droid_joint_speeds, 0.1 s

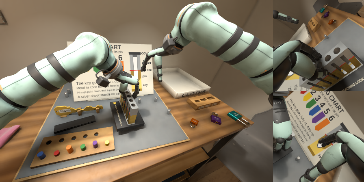R joints 114 74 -61 95 121 -94 59, 607 -193 198, -4 5 -100, 94 35 -2, 81, tips 13 -10 103, 18 89 104, 3 90 105. L joints 107 28 -49 75 118 -90 16, 568 -103 121, 1 -3 -100, -17 98 -3, 15, tips 11 -24 104, 19 -51 106, 5 -53 106. Torso joints 110. Base. Head -16 17. Camera 262 -27 373, 78 -26 -57, -26 -96 9

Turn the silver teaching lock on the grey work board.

[0.00, 0.01, 0.02, -0.09, 0.11, -0.08, -0.17, 0.00, 0.000, 0.000, 0.000, 0.000, 0.000, 0.000, 0.000, 0.000, 0.000, 0.07, 0.11, -0.17, 0.26, -0.31, 0.14, 0.65, 1.00, 0.000, 0.000, 0.000, 0.000, 0.000, 0.000, 0.000, 0.000, 0.000, 0.000, 0.000, 0.000, 0.00, 0.00, 0.00]
